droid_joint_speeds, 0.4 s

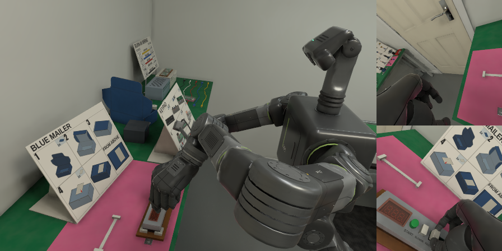R joints 61 17 -75 103 26 -94 77, 470 4 64, 0 0 -100, 100 -3 0, 4, tips 16 34 124, 16 61 125, 7 45 63, -10 43 56, -22 42 51. L joints 121 49 -112 127 -107 98 -61, 412 244 233, 0 0 -100, -71 -71 0, 17, tips 15 -25 124, 16 -69 125, 6 -44 74, -10 -40 66, -21 -39 59. Torso joints 312. Base. Camera 323 771 726, 9 -89 -44, -99 -13 8

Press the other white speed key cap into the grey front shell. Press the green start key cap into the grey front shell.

[-0.02, 0.01, -0.01, -0.01, -0.02, 0.03, 0.00, 1.00, 0.000, 0.000, 0.000, 0.000, 0.000, 0.000, 0.000, 0.000, 0.000, 0.000, 0.000, 0.000, 0.000, 0.000, 0.000, 0.00, 0.00, 0.00, 0.00, 0.00, 0.00, 0.00, 0.83, 0.000, 0.000, 0.000, 0.000, 0.000, 0.000, 0.000, 0.000, 0.000, 0.000, 0.000, 0.000, 0.000, 0.000, 0.000, 0.000, 0.000, 0.000, 0.000]
